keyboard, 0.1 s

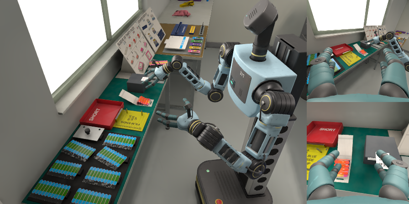R -65 758 1228, -81 58 10, 13 0 99, 84, tips 19 -50 131, 19 50 131, -19 50 131, -19 -50 131. L 61 615 756, -51 12 85, 85 -7 52, 112, tips 19 66 131, 19 -66 131, -19 -66 131, -19 66 131. Base. Camera 1675, -2 60 80, 100 3 0

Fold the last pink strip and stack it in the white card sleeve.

R> d6 r1 w23 q1
